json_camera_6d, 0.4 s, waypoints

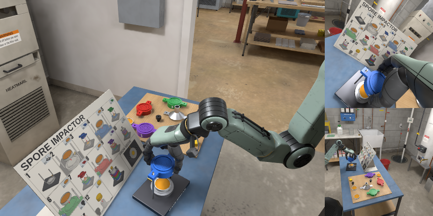R 3 179 763, -3 82 57, -88 -29 37, 71, tips 20 11 149, 31 102 150, 8 101 150, -13 52 67. Base. Camera 1520, 3 -82 -57
{"arm": {"position": [0.003, 0.179, 0.763], "rotation": [-0.465, 0.491, -0.736, -0.885, -0.287, 0.367], "gripper": 0.071, "thumb": [0.020, 0.011, 0.149], "index": [0.031, 0.102, 0.150], "middle": [0.008, 0.101, 0.150], "ring": [-0.013, 0.052, 0.067]}, "base": [0.000, 0.000, 0.000]}

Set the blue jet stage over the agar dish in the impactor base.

{"arm": {"position": [0.003, 0.217, 0.789], "rotation": [-0.465, 0.491, -0.737, -0.885, -0.287, 0.367], "gripper": 0.056, "thumb": [0.022, 0.045, 0.144], "index": [0.030, 0.084, 0.149], "middle": [0.008, 0.085, 0.147], "ring": [-0.013, 0.052, 0.067]}, "base": [0.000, 0.000, 0.000]}
